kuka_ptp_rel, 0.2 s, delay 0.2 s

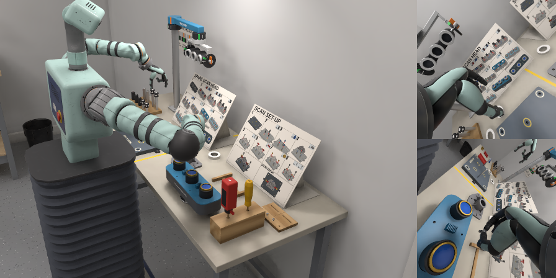R joints 43 77 -59 129 79 -47 4, 373 -191 968, 16 -6 -98, 35 94 0, 0, tips 15 29 91, 16 47 91, 5 36 58. L joints 48 88 -42 126 86 -76 74, 442 299 1090, 0 1 -100, -100 9 0, 40, tips 13 -3 105, 13 -75 105, 6 -37 62. Torso joints 330. Base. Camera -284 -1411 1746, 45 77 -46, 86 -50 1

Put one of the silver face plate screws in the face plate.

R: PTP_REL {A1 -2.13, A2 -1.75, A3 -2.46, A4 -2.10, A5 2.22, A6 1.69, A7 -5.27}
R: GRIP(0.6)
L: PTP_REL {A1 0.04, A2 -0.11, A3 -0.04, A4 -0.15, A5 0.01, A6 -0.03, A7 -0.08}
L: GRIP(39.7)
